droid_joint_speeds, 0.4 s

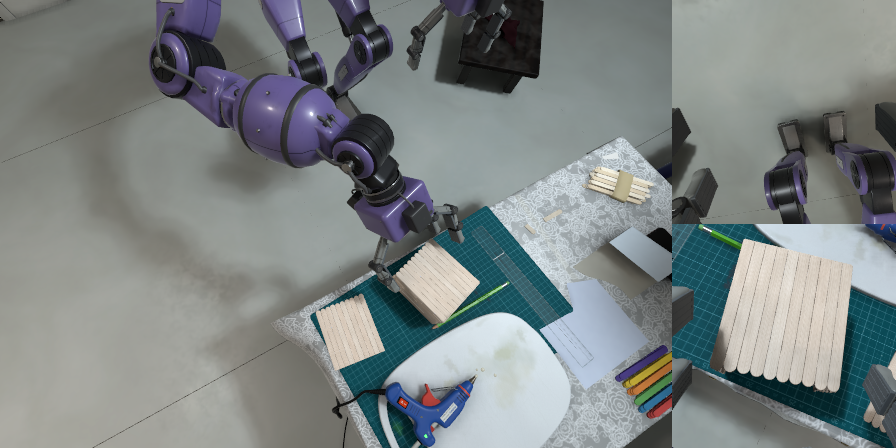R joints 67 47 -22 92 35 -60 21, 794 -175 85, 64 18 -74, 27 -96 0, 128. L joints 104 60 -61 127 81 -96 90, 486 46 190, 0 0 -100, 0 -100 0, 128. Torso joints 188. Camera 835 -366 638, -30 15 -94, 47 88 -1

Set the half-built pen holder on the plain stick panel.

[0.11, -0.17, -0.09, -0.41, -0.05, 0.25, -0.13, 0.26, 0.00, 0.00, 0.00, 0.00, 0.00, 0.00, 0.00, 0.00, 0.000]
